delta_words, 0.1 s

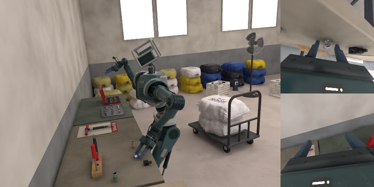R -364 284 2047, -92 40 -4, -6 -5 100, 110. L -72 728 1201, -62 69 -38, 52 0 -86, 50. Base. Camera 747, -2 25 97, 100 9 0

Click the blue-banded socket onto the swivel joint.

R right 0 L left 1 down 3 tipnear 1 tipleft 1 close 40 B500500500
